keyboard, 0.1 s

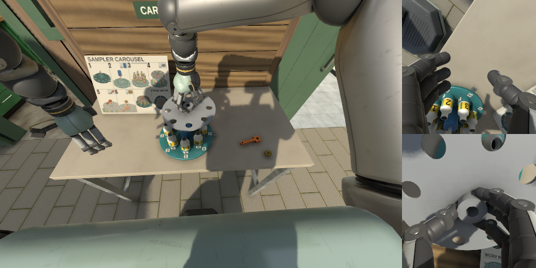R -48 375 413, -1 100 1, -92 0 -40, 31, tips 0 -21 144, 23 16 145, 0 28 147, -23 11 144. L -359 395 257, 0 100 0, -60 0 80, 52, tips 0 36 145, 23 -34 147, 0 -34 146, -23 -34 146. Base. Camera 587, 0 81 58, 100 0 0

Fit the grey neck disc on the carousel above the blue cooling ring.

R> a8 f9 s3 x14
